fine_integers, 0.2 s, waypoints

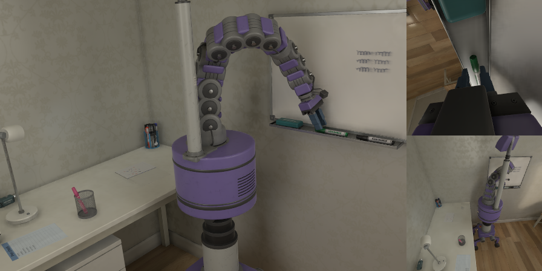R -311 -325 1071, -34 -21 -92, -3 -97 24, 27. Base. Camera -977 1111 1582, 64 -69 -33, -75 -66 -7
-31104,-32515,107129,28679,-1002,-4988,2720,0,0,0

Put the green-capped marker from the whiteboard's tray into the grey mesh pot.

-31008,-33229,106529,28724,-1179,-5007,2720,-5,49,1
